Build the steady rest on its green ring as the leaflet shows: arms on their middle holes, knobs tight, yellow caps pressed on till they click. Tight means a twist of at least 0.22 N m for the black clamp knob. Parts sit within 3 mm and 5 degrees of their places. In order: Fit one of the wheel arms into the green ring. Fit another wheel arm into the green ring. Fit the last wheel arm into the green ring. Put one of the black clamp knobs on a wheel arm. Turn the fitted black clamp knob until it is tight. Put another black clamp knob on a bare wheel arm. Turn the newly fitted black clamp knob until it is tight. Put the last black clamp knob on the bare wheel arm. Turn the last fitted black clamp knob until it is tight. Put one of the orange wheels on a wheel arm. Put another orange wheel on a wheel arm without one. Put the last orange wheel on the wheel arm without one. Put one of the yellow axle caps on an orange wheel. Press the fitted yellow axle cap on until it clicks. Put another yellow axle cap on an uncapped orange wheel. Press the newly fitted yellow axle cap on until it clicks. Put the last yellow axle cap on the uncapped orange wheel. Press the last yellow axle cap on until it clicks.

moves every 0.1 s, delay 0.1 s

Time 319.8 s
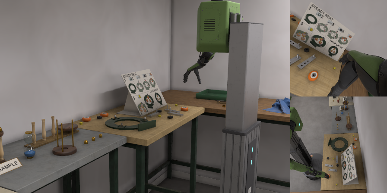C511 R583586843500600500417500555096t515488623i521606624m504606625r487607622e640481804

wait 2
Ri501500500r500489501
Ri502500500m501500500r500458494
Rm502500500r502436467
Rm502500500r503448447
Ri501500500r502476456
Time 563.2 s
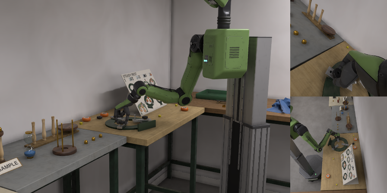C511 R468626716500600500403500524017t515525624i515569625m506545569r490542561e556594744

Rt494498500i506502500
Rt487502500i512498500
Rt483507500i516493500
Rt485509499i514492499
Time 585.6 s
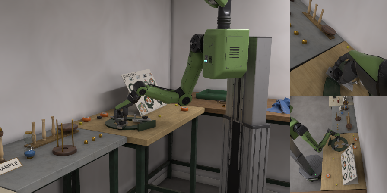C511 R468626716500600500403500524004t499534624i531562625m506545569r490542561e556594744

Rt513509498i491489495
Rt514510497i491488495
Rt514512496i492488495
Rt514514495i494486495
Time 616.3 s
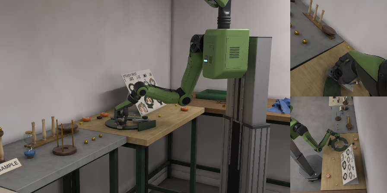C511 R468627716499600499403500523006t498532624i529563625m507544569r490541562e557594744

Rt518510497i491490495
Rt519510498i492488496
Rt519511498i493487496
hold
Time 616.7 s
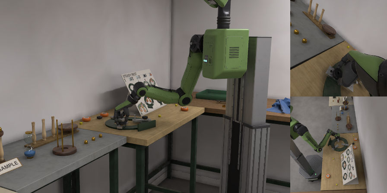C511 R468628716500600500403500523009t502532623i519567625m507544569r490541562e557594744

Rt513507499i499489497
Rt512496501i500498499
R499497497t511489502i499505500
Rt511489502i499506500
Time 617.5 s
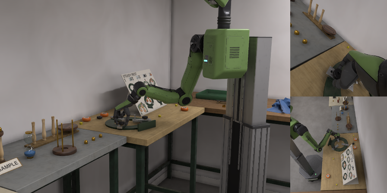C511 R468627716500600500403500524023t514521624i515574625m507544569r490541562e556594744

Rm500500502r500500501
Ri501499500m500499505r500499504
Rt501500500
Rt501498500i500501500
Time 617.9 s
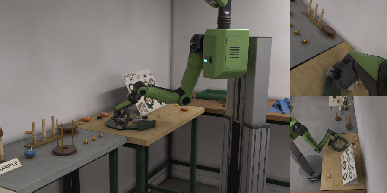C511 R468627716500600500403500524023t514521624i515574625m507543573r490541564e556594744

hold
Rt500498500
hold
R500501500
hold
R500501500
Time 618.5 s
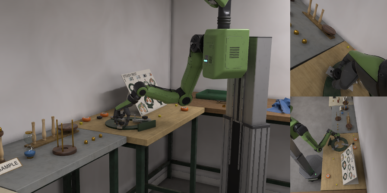C511 R468627716500600500403500524025t515519624i515575625m507543574r490540566e556594744

hold
R500501499
hold
hold
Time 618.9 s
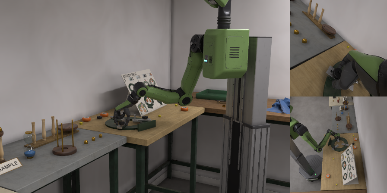C511 R468628716500600500403500524025t515519624i515575625m507543574r490540566e557594744

R500500500
R500501500
hold
R500501500
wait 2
R500499500
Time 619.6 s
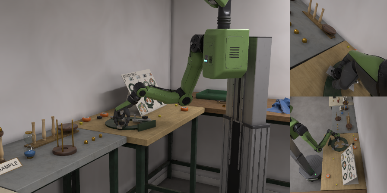C511 R468628716500600500403500524025t515519624i515575625m507543574r490540566e557594744

hold
R500498499
R500497499
hold
R500498500
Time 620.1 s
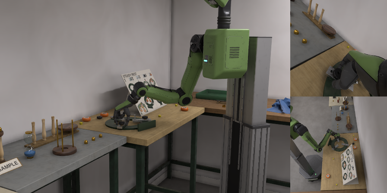C511 R468627716500600500403500524025t515519624i515575625m507543574r490540566e556594744

hold
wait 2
Rt500505500i500496500
hold
Rt500505500i500495500
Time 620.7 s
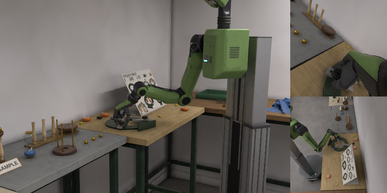C511 R468627716500600500403500524024t515519624i515574625m507543574r490540566e556594744

Rt500504500i500496500
Rt500499500i500496500
Ri500495500
Rt500505499m500500499
Rt501511498i502491498m500500497r500500497
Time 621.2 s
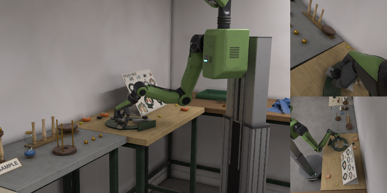C511 R468627716500600500403500524018t515522624i515569626m507543574r490540566e556594744

R501500500t501516497i502487496
Rm500500497r500500497
Rt501515496i501486496m500500497r500500497
Rm500500497
Rm500500497r500500497
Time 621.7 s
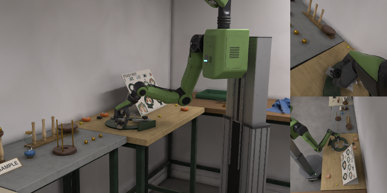C511 R468627716500600500403500524016t515525624i515568625m507543570r490541562e556594744

Rm500500497r500501497
hold
Rm500500497r500501497
hold
hold
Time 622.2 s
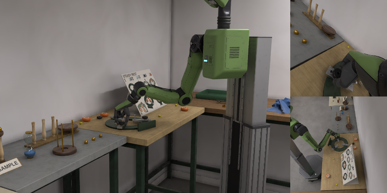C511 R468627716500600500403500524016t515525624i515568625m507543566r490542558e556594744

Rt501513497i502490498r500501499
Rt500503501i501500501m499498510
Rt500485503i502515503m498508539r500499502
Rt500471501i505526502m499541558r500498506
Rt500465498i507532498m499557549r500497507
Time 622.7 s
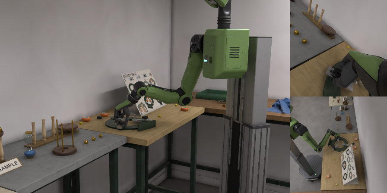C511 R468627716500600500403500524018t515523626i516572627m506540577r490542557e556594744

Ri506522496m501555523r500498506
Ri504512497m502545510r500500505
Rm501527500
Rm501508499
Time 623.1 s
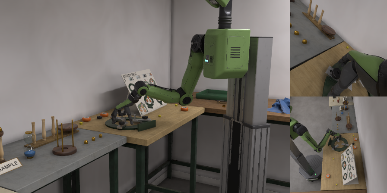C511 R468627716500600500403500524096t515489623i522601626m506600626r490539564e556594745

Rt500499500m500501500
Rt500504501i501498500m500497500
R501499499501498500500t500515501i500489501m500489500
R500500499502495501500t500513501i500488500m500488500
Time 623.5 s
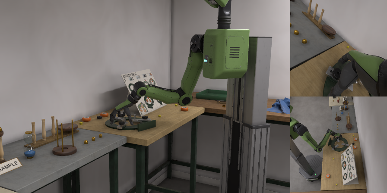C511 R468627716500600500403500524096t515488623i523605625m507607625r490540566e556594744

R500500499504492502500t500512500m500488500
R502498499505490503500i500492499m500488500
R502498499505490502500t500502499i500488500m500488500
R501499499504492502500t500502498i500487500m500488500
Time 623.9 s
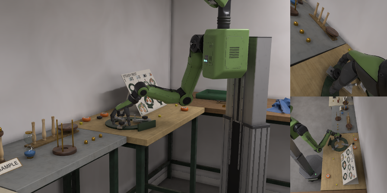C511 R468627716497600505401497513072t515505626i523591625m506592625r490540566e558594745

R500500499502495501500t500510500i500490500m500489500
R500500499t500511500m500495500
Rt500510500m500496500
R501499499500500500500t500502500i500497500m500497500r500500499
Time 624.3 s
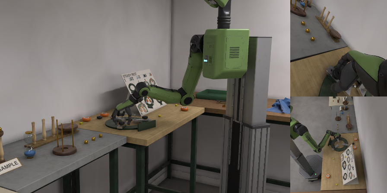C511 R468626716495599509400494505054t515509625i523578625m506579625r490540566e559595746

Ri500499500m500498500r500500499
R500500500t500504500i500495500m500495500r500500499
Rm500495500r500500501
Rt500505500i500496500m500495500r500500501
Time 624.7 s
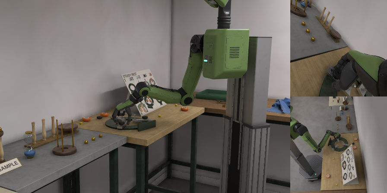C511 R468626716495600509400495505045t515515625i523575625m506575625r490540565e559595746

Rt500505500i500496500m500495500
R500500500t500505500i500496500m500495500
Rt500505500i500495500m500499500
Rt500505500i500501500
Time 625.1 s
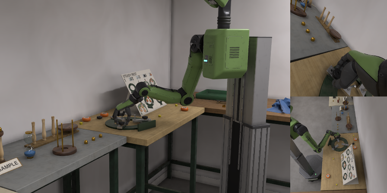C511 R468626716495600509400494505034t515521625i523570625m506570626r490540566e559595746

Rt500505500
Rt500506500
Rt501509498i500493499m500494498r500500499
Rt502520494i499486497m499488496r500500497
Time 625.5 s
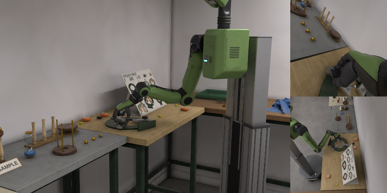C511 R468626716495600509400495505030t515526625i523572625m506571626r490540566e559595746

Rt503529489i498481495m499483494
Rt503529489i498483495r500500497
Rt503530488i498482495m500484494r500500497
hold
Rr500500497
hold
